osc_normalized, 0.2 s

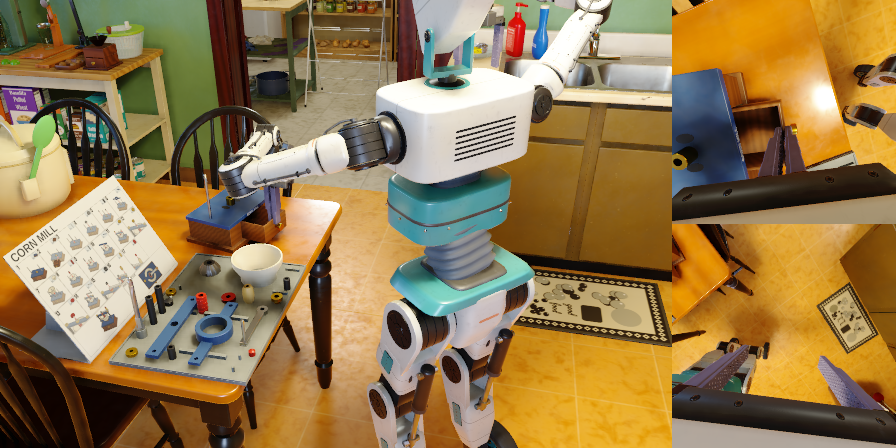R 364 -355 1215, 0 0 -100, 0 -100 0, 128. L 509 253 833, -1 0 -100, -85 -53 1, 5. Base. Camera -1011 911 1732, 76 -43 -49, -51 -86 -3

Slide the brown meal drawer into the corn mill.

[0.000, 0.000, 0.000, 0.000, 0.000, 0.000, -1.00, 0.145, 0.094, 0.003, 0.000, 0.000, 0.000, 1.00, 0.000, 0.000, 0.000]
